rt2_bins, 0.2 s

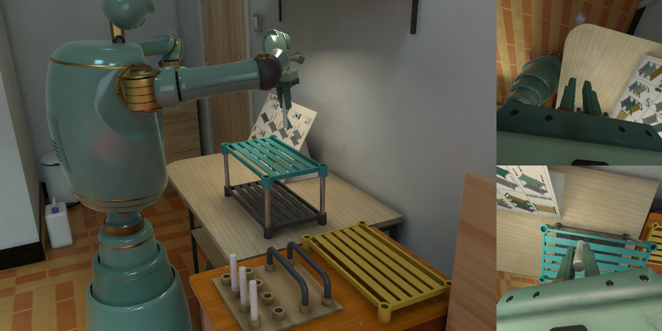R 570 -85 341, 17 4 -98, 30 -95 1, 15. L 342 398 310, 1 0 -100, 100 -8 1, 14. Base. Camera -236 -1413 714, 41 84 -35, 89 -46 -5

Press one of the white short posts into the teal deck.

0 138 163 126 129 129 122 255 128 128 128 128 128 128 224 128 128 128
